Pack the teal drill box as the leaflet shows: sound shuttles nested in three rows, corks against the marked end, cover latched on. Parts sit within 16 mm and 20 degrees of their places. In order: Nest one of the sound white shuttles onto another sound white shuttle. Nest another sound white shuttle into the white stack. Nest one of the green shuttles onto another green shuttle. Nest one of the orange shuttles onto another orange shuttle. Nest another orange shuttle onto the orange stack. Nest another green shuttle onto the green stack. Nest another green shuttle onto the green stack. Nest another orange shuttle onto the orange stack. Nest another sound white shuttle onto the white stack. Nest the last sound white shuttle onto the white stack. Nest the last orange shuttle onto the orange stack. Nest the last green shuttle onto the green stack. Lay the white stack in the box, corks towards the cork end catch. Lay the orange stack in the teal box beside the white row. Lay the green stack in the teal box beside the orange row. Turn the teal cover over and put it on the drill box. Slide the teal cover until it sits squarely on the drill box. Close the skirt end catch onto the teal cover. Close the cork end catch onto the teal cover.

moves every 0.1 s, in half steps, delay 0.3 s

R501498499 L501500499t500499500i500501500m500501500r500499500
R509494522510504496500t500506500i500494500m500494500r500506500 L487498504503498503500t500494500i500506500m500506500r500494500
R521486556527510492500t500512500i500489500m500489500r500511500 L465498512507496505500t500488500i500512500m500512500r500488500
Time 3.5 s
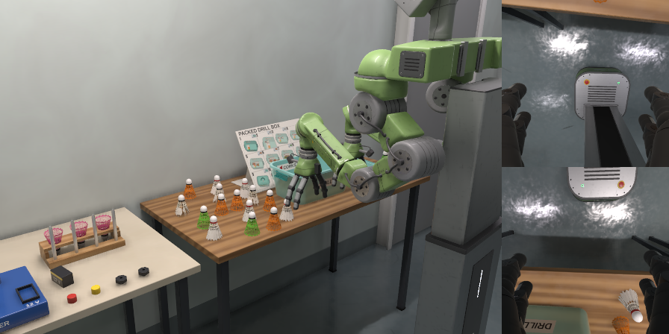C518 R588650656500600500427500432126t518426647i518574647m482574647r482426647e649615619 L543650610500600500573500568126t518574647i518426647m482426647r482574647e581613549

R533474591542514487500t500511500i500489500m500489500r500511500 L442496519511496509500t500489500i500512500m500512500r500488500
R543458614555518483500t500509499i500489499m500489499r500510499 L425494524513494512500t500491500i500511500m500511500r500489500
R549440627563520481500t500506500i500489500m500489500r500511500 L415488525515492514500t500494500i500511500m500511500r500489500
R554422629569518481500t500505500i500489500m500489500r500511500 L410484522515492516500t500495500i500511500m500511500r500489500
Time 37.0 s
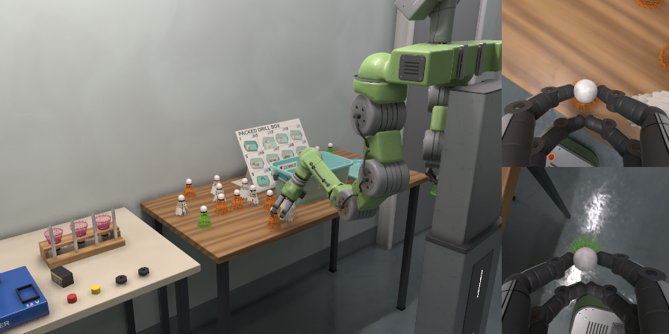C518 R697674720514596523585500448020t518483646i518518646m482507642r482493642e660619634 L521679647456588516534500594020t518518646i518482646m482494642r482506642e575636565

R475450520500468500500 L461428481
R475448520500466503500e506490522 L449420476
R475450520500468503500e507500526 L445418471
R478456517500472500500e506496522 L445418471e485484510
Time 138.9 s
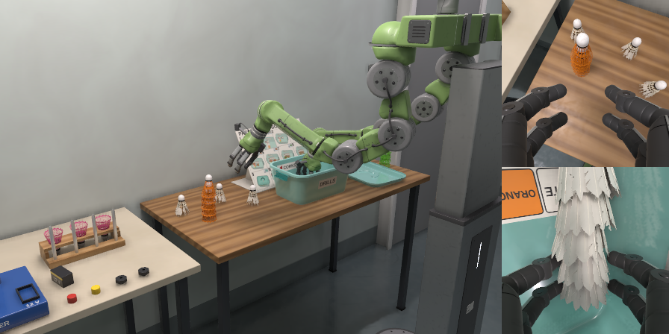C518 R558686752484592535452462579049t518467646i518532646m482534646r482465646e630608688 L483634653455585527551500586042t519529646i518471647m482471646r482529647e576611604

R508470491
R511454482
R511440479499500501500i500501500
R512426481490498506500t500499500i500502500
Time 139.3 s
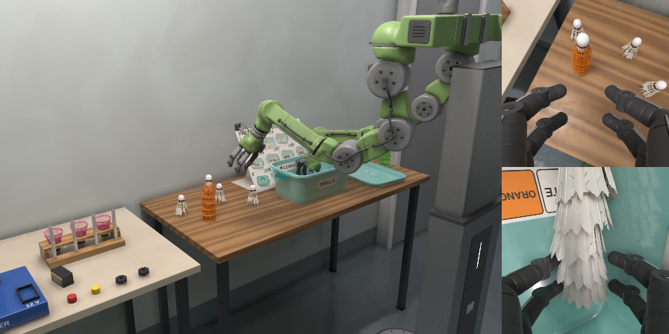C518 R558685752483592535452462579051t518466646i518533646m482535646r482465646e630608688 L483634653455585527551500586042t519529646i518471647m482471646r482529647e576611604

R514416485480494510500
R513416491474492513500m500501500
R510424494469490514500
R510426496468490515500
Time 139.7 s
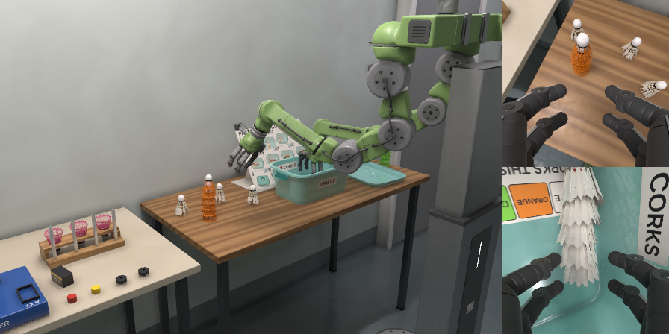C518 R559673748481593532452463580052t518466646i518534646m482534646r482465646e635610684 L483634653455585527551500586042t519529646i518471647m482471646r482529647e576611604

R509426498468490515500
R509428495468490515500
R509432495469492514500e499470538 L503498497
R507440496474492513500e497474535
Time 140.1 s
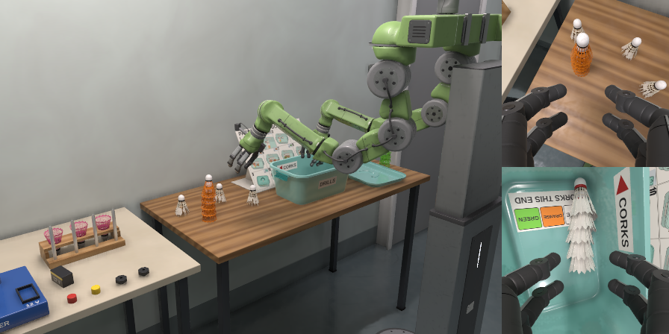C518 R561657746470595512450473583054t518465646i518535646m482535646r482465646e638606688 L483634653455585527551500586042t519529646i518471647m482471646r482529647e576611605

R506452497478494509500e498476531
R506464497483494508500
R506474497488496505500
R504484499493498504500
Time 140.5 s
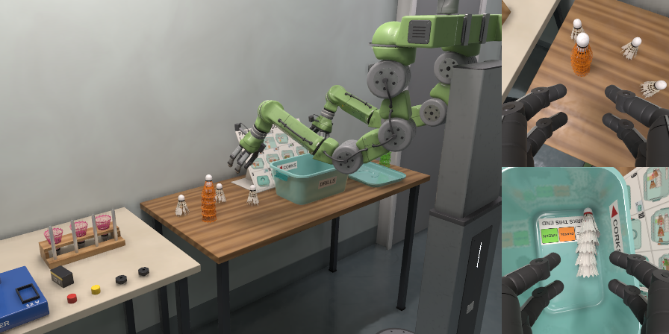C518 R562643744460591491447485584054t518465646i518535646m482535646r482465646e639601695 L484634653455585527551500586042t519529646i518471647m482471646r482529647e576611604

hold
hold
hold
R517500504500510500500t500497500i500503500m500503500r500497500
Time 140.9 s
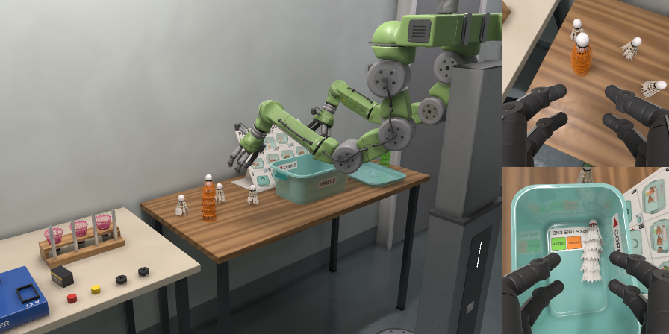C518 R563637744457589482445490583054t518465646i518535646m482535646r482465646e639598698 L483634653455585527551500586042t519529646i518471647m482471646r482529647e576610604

R532498512499522501500t500491500i500509500m500508500r500491500
R546496518500532503500m500508500r500491500
R556498520498538504500
R560498522498542504500
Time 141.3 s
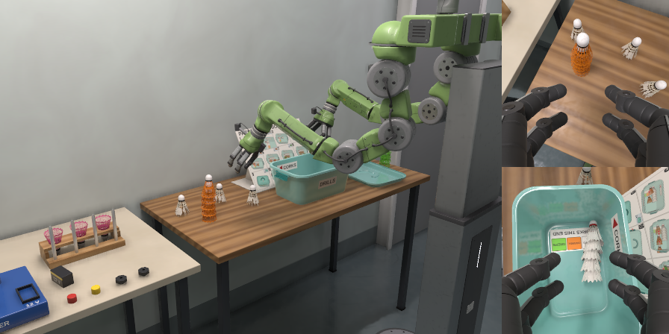C518 R564637744457588483448491585055t518465646i518535646m482536646r482465646e640598698 L483634653455585527551500586042t519529646i518471647m482471646r482529647e576610604

R561498523498544504500
R560498525498544504500
R560498525498544504500
R561498526498544504500
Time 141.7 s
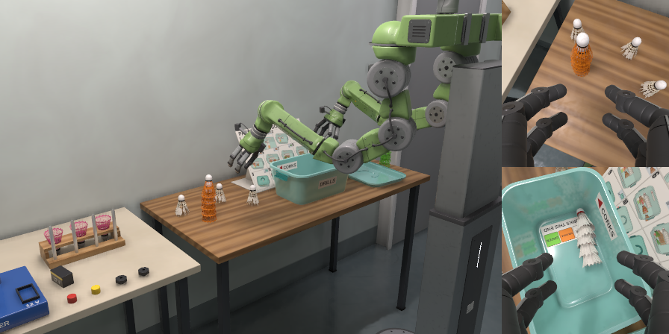C518 R574637749451587494472491596071t518457646i518543646m482543646r482457646e649603693 L484633653455585527551500586042t519529646i518471647m482471646r482529647e576610604

R561498523497544503500
R561498523497544503500
R561498523498546504500
R560498525500546503500
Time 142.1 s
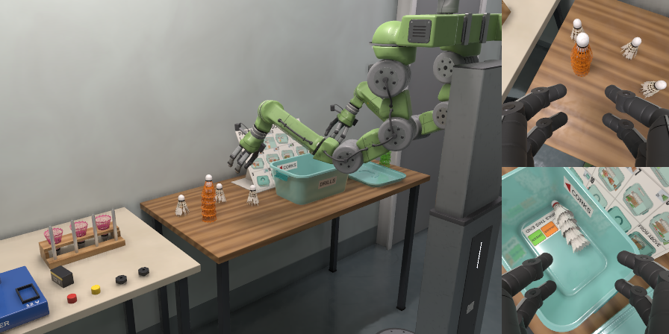C518 R586636755449585509504492600071t518456646i518544646m482543646r482456646e657607686 L484634653455585527551500586042t519529646i518471647m482471646r482529647e576610604

R560498525500544503500
R560498525498544504500
R560498525498544504500e515510484
R560498525500544503500e512510487
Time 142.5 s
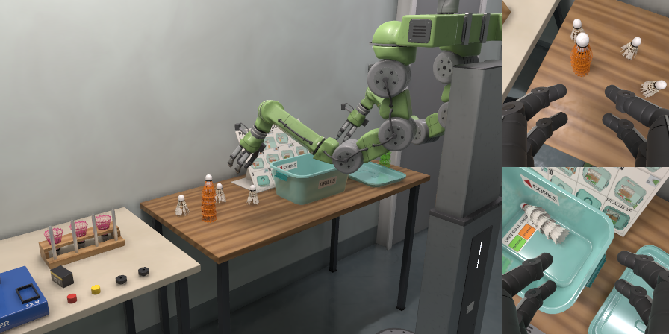C518 R599636761452584524537494593071t518456646i518544646m482543646r482456646e662610681 L484633653455585527551500586042t519529646i518471647m482471646r482529647e576610604

R560498525500544503500e511506488
R560496525498546504500e510502491
R557496524498544504500e507500493
R551498521499540501500e506500497
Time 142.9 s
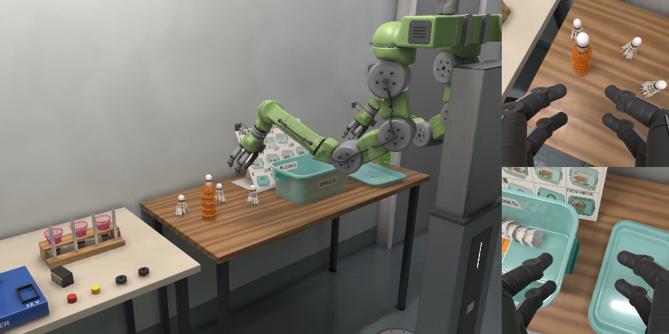C518 R612636767460583538564496577071t518456646i518544646m482543646r482456646e666611677 L484634653455585527551500586042t519529646i518471647m482471646r482529647e576611605

R546498518499536501500e504500499
R537498515500530503500e503500500
R529498512501522501500e501500501
R517498507500512500500e501500501
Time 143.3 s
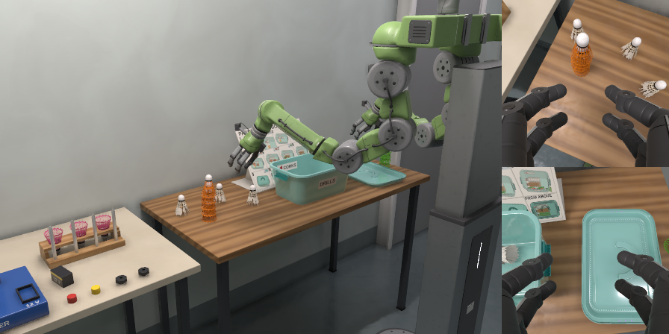C518 R624635772471583547585500553071t518456646i518544646m482543646r482456646e667611675 L484633653455585527551500586042t519529646i518471647m482471646r482529647e576611605

Re500500503
hold
hold
hold
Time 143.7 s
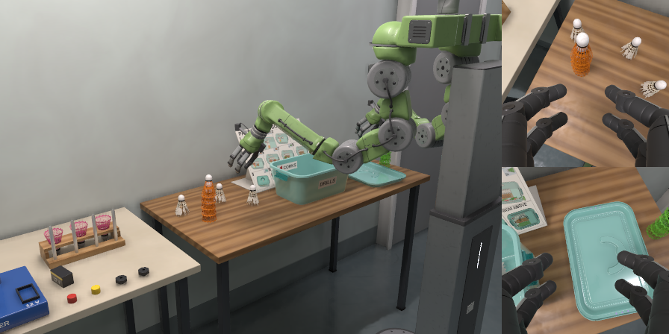C518 R630635775478583551592501538071t518456646i518544646m482543646r482456646e668612675 L484634653455585527551500586042t519529646i518471647m482471646r482529647e576611605

hold
L500498497
hold
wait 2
B500502502
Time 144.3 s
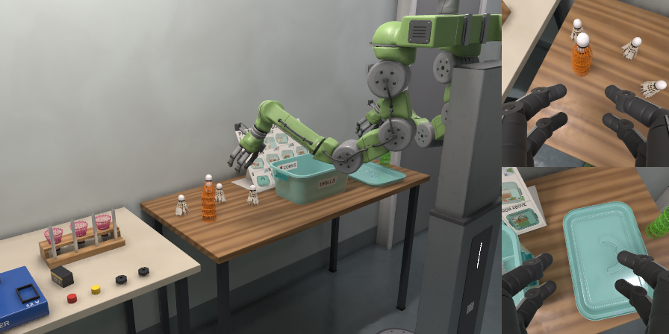C518 R630635775478583551593501538071t518456646i518544646m482543646r482456646e668612676 L483633653455585527551500586042t519529646i518471647m482471646r482529647e576611605

B502509508
B505518516
B508528524
R491496492 B510537532
B511545538
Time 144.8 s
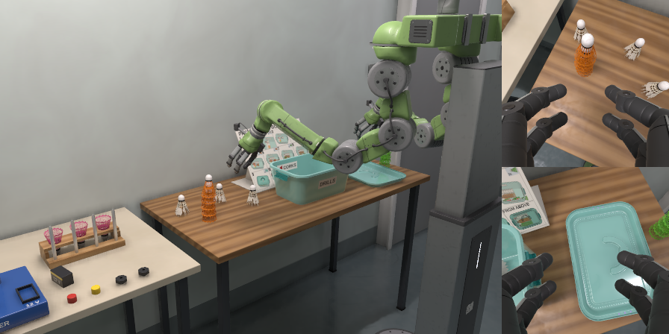C518 R626635774477583551592501539071t518456646i518544646m482543646r482456646e666612675 L482633650454585526549500587042t519529646i518471647m482471646r482529647e575611603

B512552544
B513557549
B514561553
B515563555
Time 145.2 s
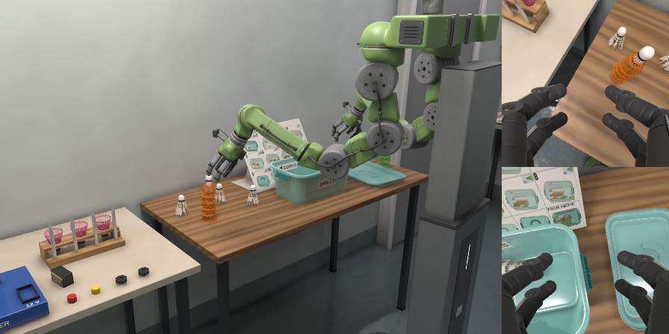C518 R594635763473583548588501548071t518456646i518544646m482543646r482456646e647611669 L462634625452585522541500591042t519529646i518471647m482471646r482529647e562611590

B515564556
B514564556
B514562554
B514559551
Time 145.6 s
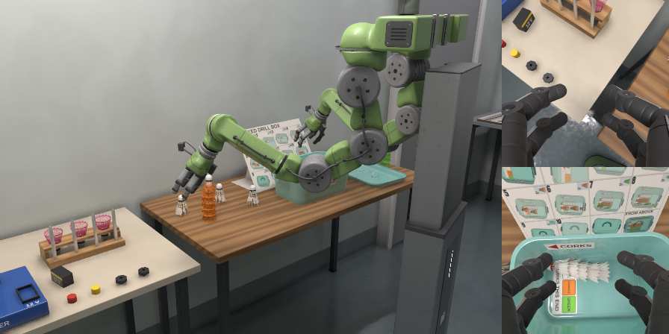C518 R548635740465583543579501561071t518456646i518544646m482543646r482456646e616612656 L440633583449585514526500597042t519529646i518471647m482471646r482529647e544611564

B513553546
B511547540
B509539534
B508530527
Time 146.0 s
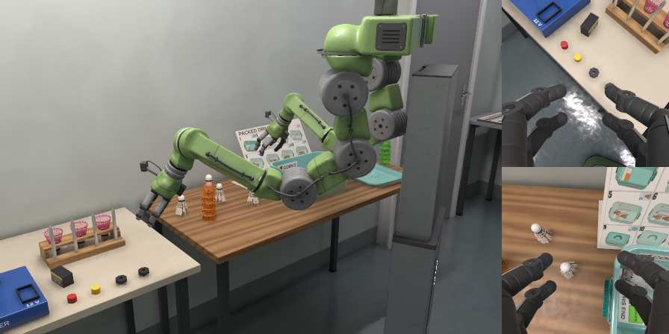C518 R506635709459583538569501573071t518456646i518544646m482543646r482456646e585612637 L423634537448585506511500599042t519529646i518471647m482471646r482529647e529611535

B506521519
B503512510
hold
hold
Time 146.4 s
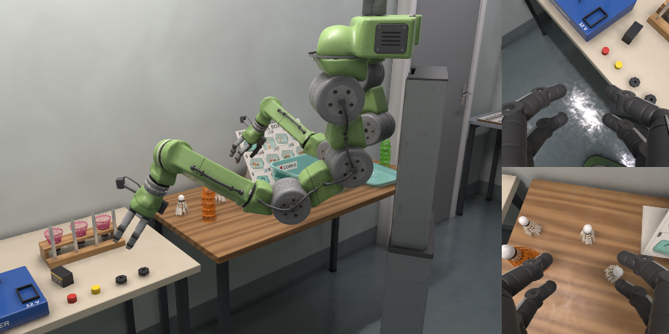C518 R484635688456583534562500579071t518456646i518544646m482543646r482456646e567612622 L417634509447585501502499600042t519529646i518471647m482471646r482529647e522611515

hold
hold
hold
hold
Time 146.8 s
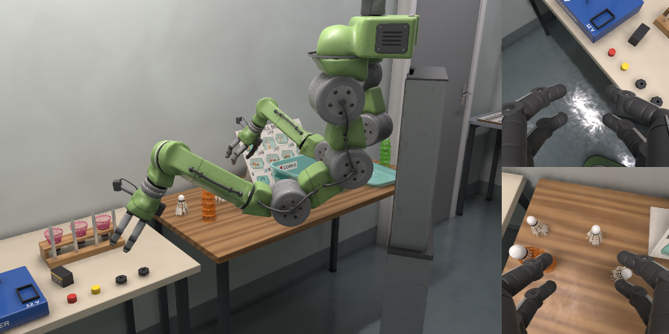C518 R482635686455583533561501579071t518456646i518544646m482543646r482456646e564612619 L417633507447585500501500600042t519529646i518471647m482471646r482529647e521611511

R499506493499490501500
R500518492496480504500
R499526490493472507500
R496530490493468507500
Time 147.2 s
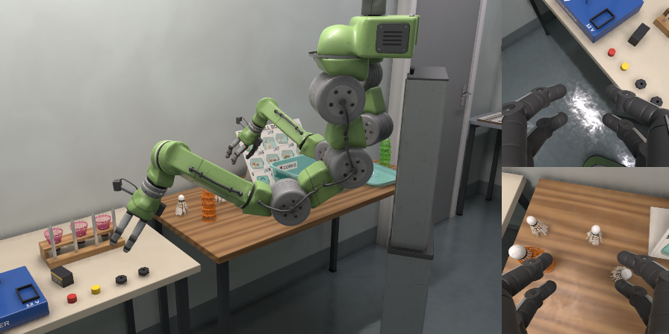C518 R481635686455583533560501580071t518456646i518544646m482543646r482456646e564612619 L416634506447585500500500600042t519529646i518471647m482471646r482529647e520611511

R495534488491464508500
R495534486491462508500
R494536484489462512500
R494536484491464516500
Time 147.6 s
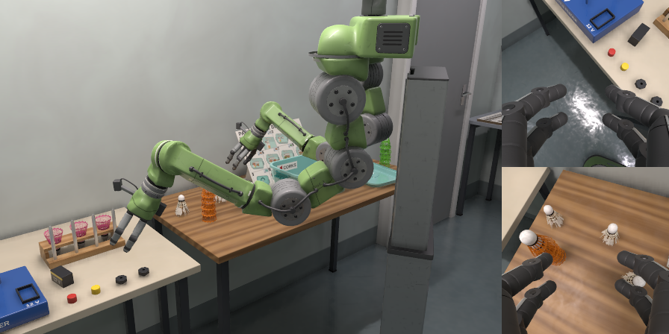C518 R480641683446582519542507590071t518456646i518544646m482543646r482456646e566613620 L417633507447585500501500600042t519529646i518471647m482471646r482529647e520611511

R495536486492466521500
R495536486493466522500
R495536486494470527500
R497538484494474529500
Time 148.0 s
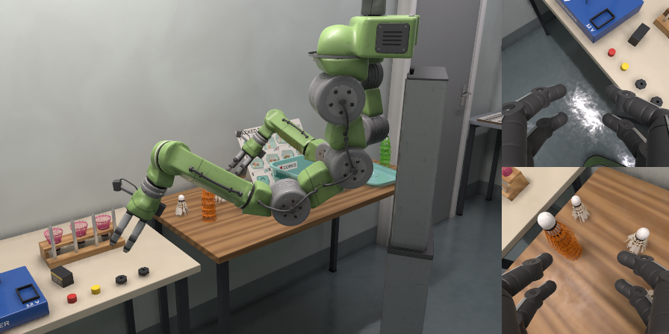C518 R478649680437577497515516597071t518456646i518544646m482543646r482456646e566614622 L416634507447585500501500600042t519529646i518471647m482471646r482529647e520611511

R495538483495478534500
R494538484497480535500
R495540483499488538500
R495538480501498540500
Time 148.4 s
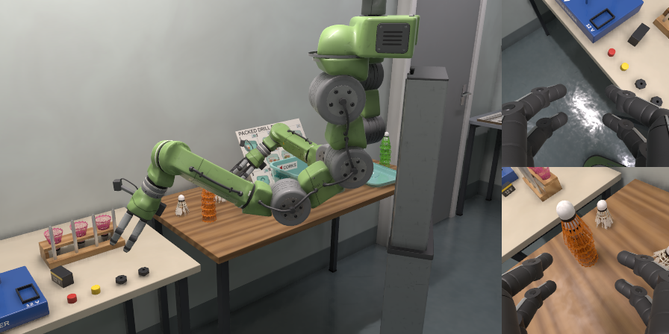C518 R476656676425563480491521597071t518456646i518544646m482543646r482456646e566617625 L417633507447585500501500600042t519529646i518471647m482471646r482529647e520611511

R497540479505506539500
R495538480508514536500
R494538478510520532500
R493538477513526526500
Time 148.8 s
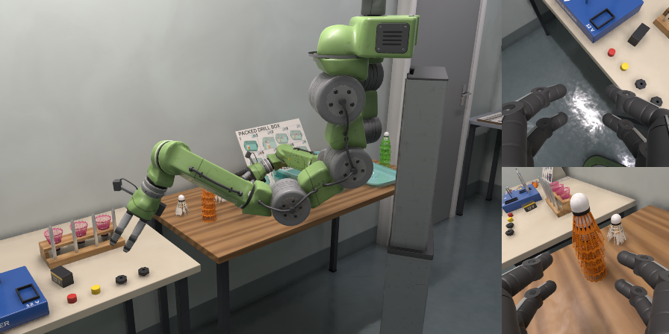C518 R474664672412541474479517596071t518456646i518544646m482543646r482456646e568621625 L416633507447585500501500600042t519529646i518471647m482471646r482529647e520611511

R494534478513528518500
R497528481512528511500
R497522484508526506500
R498516489507520505500
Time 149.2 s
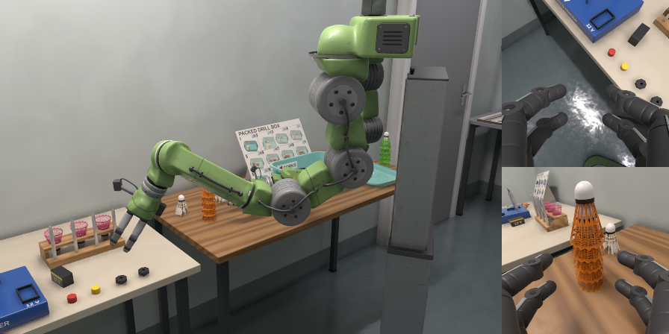C518 R472672669403523490491506599072t518456646i518544646m482543646r482456646e572625618 L417633507447585500500500600042t519529646i518471647m482471646r482529647e520611511

R499508493504512502500
hold
hold
hold
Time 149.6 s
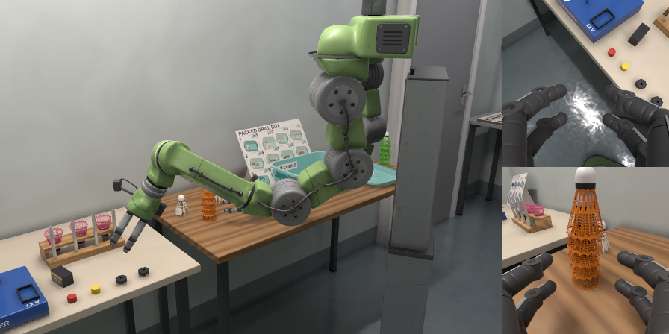C518 R471676666402519507508500600072t518456646i518544646m482543646r482456646e576627610 L416633506447585500500500600042t519529646i518471647m482471646r482529647e520611511

hold
R492510500
R480522499
R470530500
R463534501
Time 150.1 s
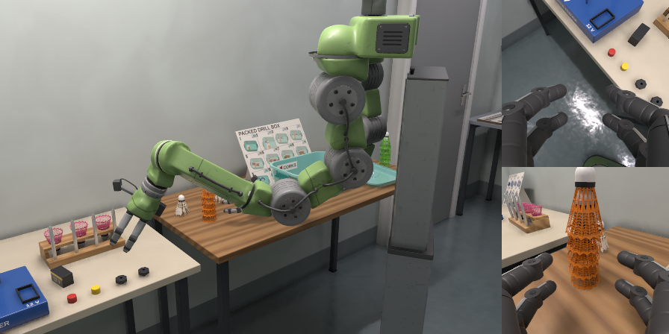C518 R471676666402519508509500600072t518456646i518544646m482543646r482456646e577627609 L416633507447585500501500600042t519529646i518471647m482471646r482529647e520611511

R459534499
R459532499
R463524501
R467516502
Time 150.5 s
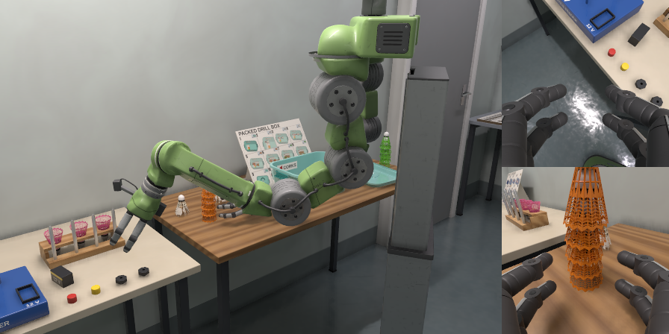C518 R465682666402519508508500600072t518456646i518544646m482543646r482456646e571628615 L416633507447585500500500600042t519529646i518471647m482471646r482529647e520611511

R473510500
R482506500
R492502500
hold
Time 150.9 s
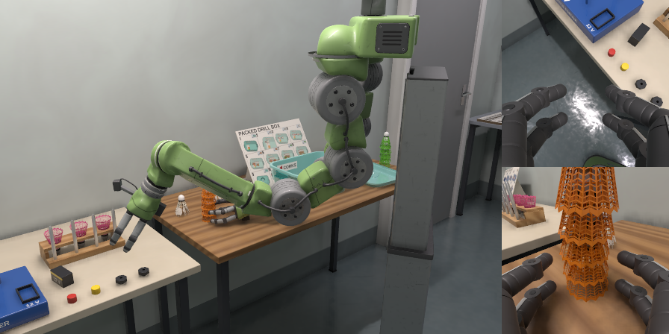C518 R457688667402519508509500600072t518456646i518544646m482543646r482456646e562626622 L416633507447585500501500600042t519529646i518471647m482471646r482529647e520611511

hold
Rt500503500i500497500m500497500r500503500
Rt500509500i500491500m500491500r500509500
Rt500512500i500488500m500488500r500512500
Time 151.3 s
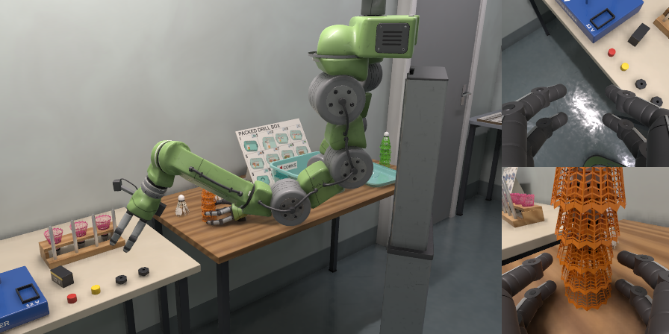C518 R454689667402519508509500600072t518456646i518544646m482543646r482456646e559626624 L416633507447585500501500600042t519529646i518471647m482471646r482529647e520611511

Rt500512500i500488500m500488500r500512500
Rt500504500i500496500m500497500r500504500
Rt500503499i500495499m500495499r500505499
Rt500504499i500492499m500492499r500508499
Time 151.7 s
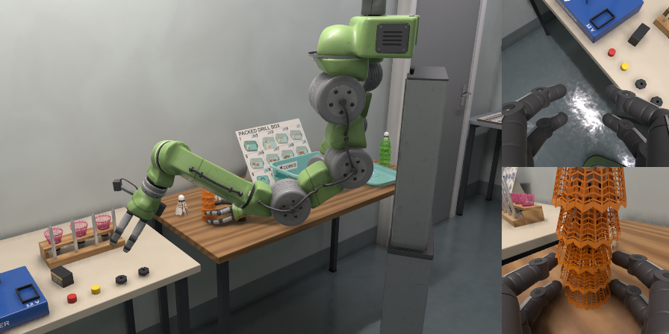C518 R454689667402519508509500600053t518466646i518535646m482534646r482465646e559626624 L416633507447585500500500600042t519529646i518471647m482471646r482529647e520611511

hold
Ri500493499
Ri500494499
hold
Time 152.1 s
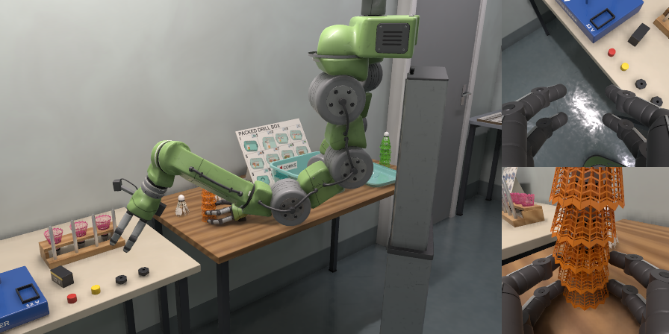C518 R454689667402519508509500600048t518468646i518532646m482532646r482468646e559626624 L416633507447585500501500600042t519529646i518471647m482471646r482529647e520611511

R501494501
R503472500
R507446505501498499500
R526430517505494493500
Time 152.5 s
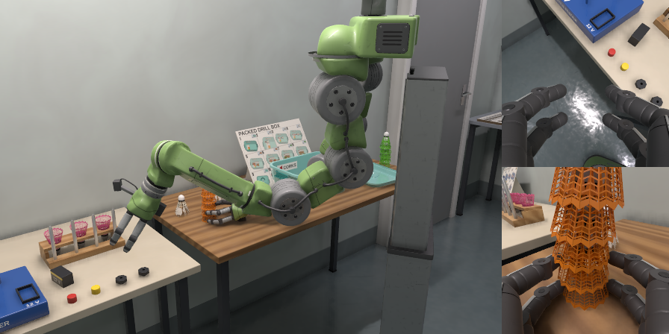C518 R454689667402519508508500600047t518468646i518532646m482532647r482468647e559626624 L416633507447585500501500600042t519529646i518471647m482471646r482529647e520611511

R546424531506492489500
R560424540506492486500
R564424545507492483500
R567424548508490482500
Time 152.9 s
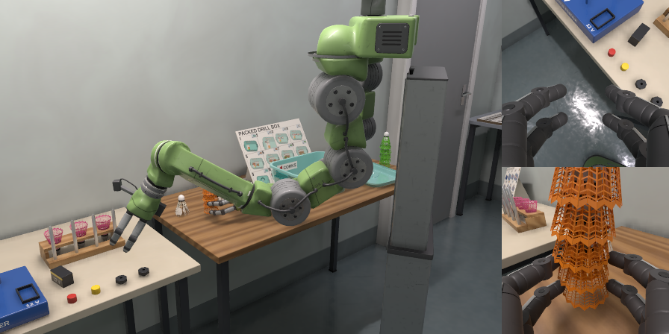C518 R457678669403523506506498600047t518468646i518532646m482532647r482468647e566626619 L416633507447585500501500600042t519529646i518471647m482471646r482529647e520611511

R567426548508490482500
R568428549507490483500
R571430549505490482500
R576438553505490482500
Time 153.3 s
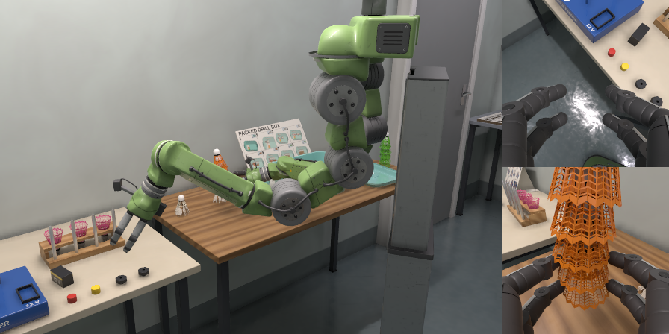C518 R471663678406534502499492600047t518468646i518532646m482532647r482468647e573624615 L417633507447585500501500600042t519529646i518471647m482471646r482529647e520611511

R579446556508488482500
R583458557508488482500
R586466560508488482500
R589478560507488483500
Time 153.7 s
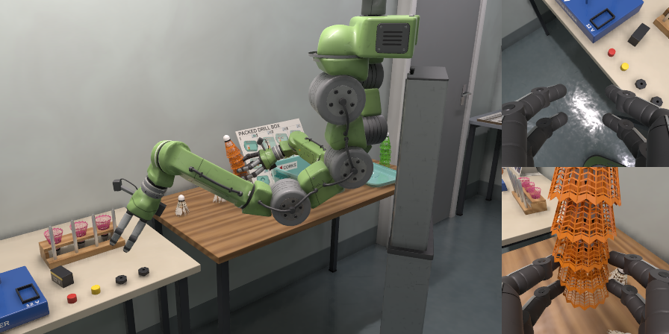C518 R486650689411546498492488599047t518468646i518532646m482532647r482468647e573620619 L416633507447585501501500600042t519529646i518471647m482471646r482529647e520611511

R587486562507488483500
R590492562508490482500
R590494562507490481500
R590494562507488481500
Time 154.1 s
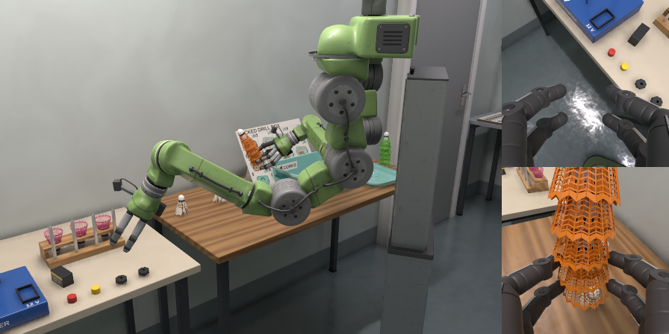C518 R505644701418557495483484597047t518468646i518531646m482532647r482468647e574616628 L416633507447585501501500600042t519529646i518471647m482471646r482529647e520611511

R590494562508488482500i500496499m500492498r500508498
R589496560508490482500
R589496560508490482500
R589496560508490482500
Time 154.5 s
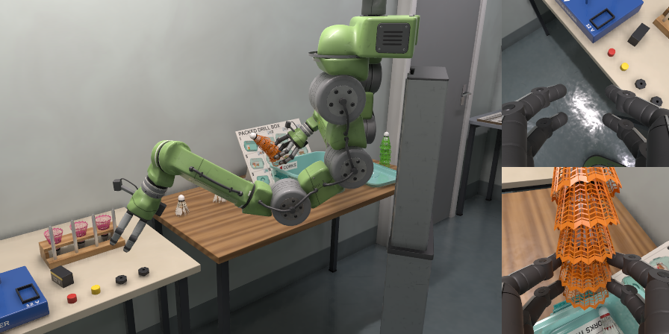C518 R524643714427568492473482595045t518469646i518530646m482532647r482468647e576610641 L417633507447585501501500600042t519529646i518471647m482471646r482529647e520611511

R589494560508490482500
R590494559508490482500
R587494559510490481500
R580496554508492482500
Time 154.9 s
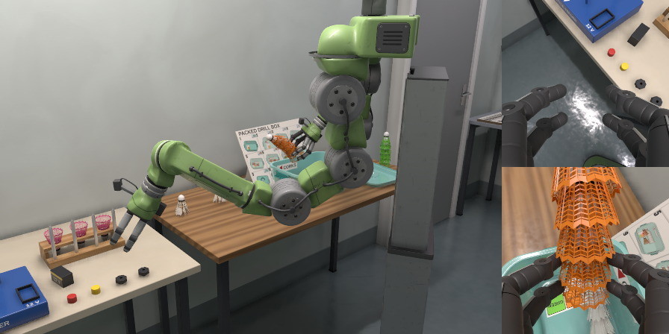C518 R543643728436576491465481592045t518469646i518530646m482532646r482468646e580603655 L417633507447585500501500600042t519529646i518471647m482471646r482529647e520611511

R570496545507494483500
R556496536505494488500
R542496527505496490500
R523496514
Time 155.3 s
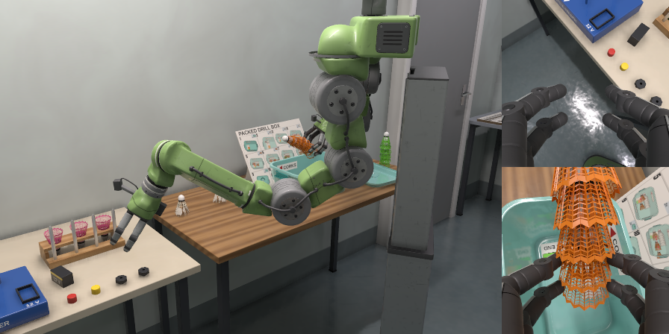C518 R560643740446584491456482588045t518469646i518530646m482532646r482468646e585594667 L417633507447585500501500600042t519529646i518471647m482471646r482529647e520611511

R508498503503500497500
hold
hold
hold
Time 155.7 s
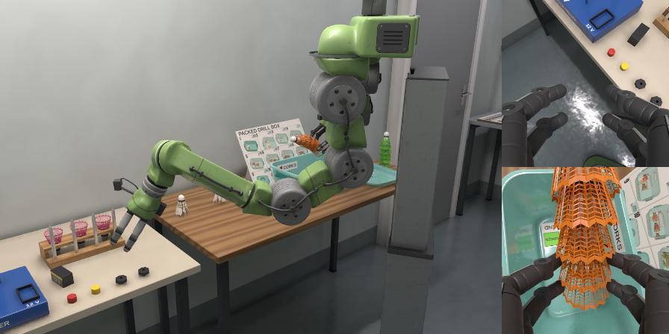C518 R568643745451587491453482587045t518469646i518530646m482532646r482468646e588588674 L417633507447585500501500600042t519529646i518471647m482471646r482529647e520611511

hold
R502496496
hold
hold
R500498497
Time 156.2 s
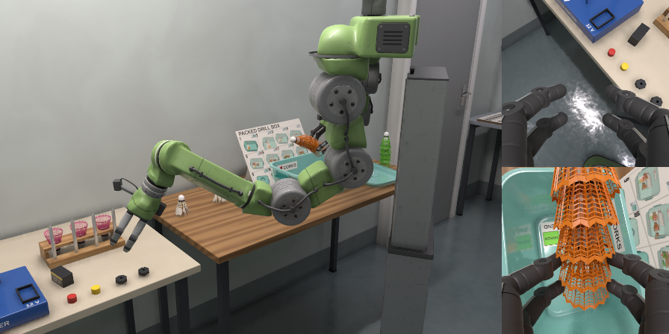C518 R568643745452587492453482586045t518469646i518530646m482532646r482468646e588588673 L417633507447585500500500600042t519529646i518471647m482471646r482529647e520611511

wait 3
R502518493503500500500
R502542490506502497500
R504562486509504498500
R502570485510504496500
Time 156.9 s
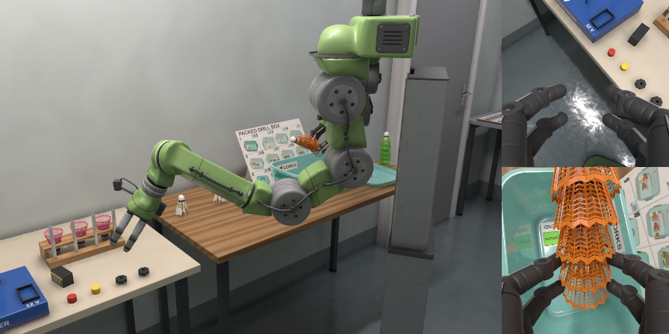C518 R568643745452587492453482586045t518469646i518530646m482532646r482468646e588589673 L417633507447585500501500600042t519529646i518471647m482471646r482529647e520611511

R504578483512502495500
R502582485515502492500
R499582487515504490500
R496578487516502485500
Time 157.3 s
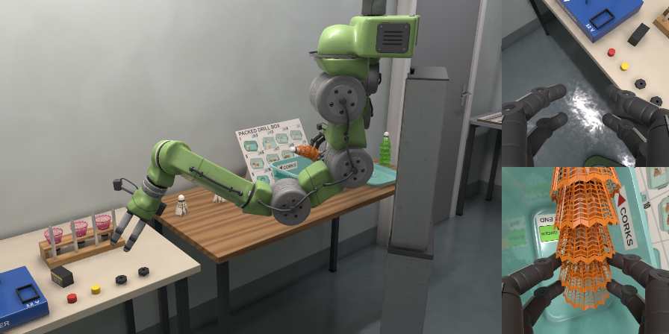C518 R568655743453588497454478586045t518469646i518530646m482532646r482468646e588597668 L417633507447585500500500600042t519529646i518471647m482471646r482529647e520611511

R495566491517500483500
R495558491517502483500
R492542494518502484500
R492528497518502484500
